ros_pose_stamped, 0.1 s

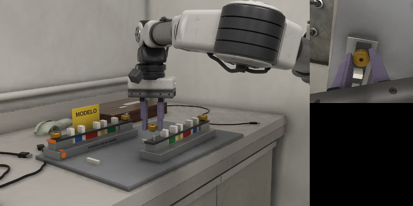R 586 230 104, 1 0 -100, 83 56 1, 27. Camera -52 834 317, 71 -68 -18, -69 -72 -2
pose: {position: {x: 0.5864, y: 0.2303, z: 0.1035}, orientation: {x: 0.469, y: 0.883, z: 0.003, w: 0.002}}
gripper: {position: 0.0270}

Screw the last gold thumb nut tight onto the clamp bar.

pose: {position: {x: 0.5889, y: 0.2258, z: 0.1015}, orientation: {x: 0.470, y: 0.883, z: 0.003, w: 0.002}}
gripper: {position: 0.0184}
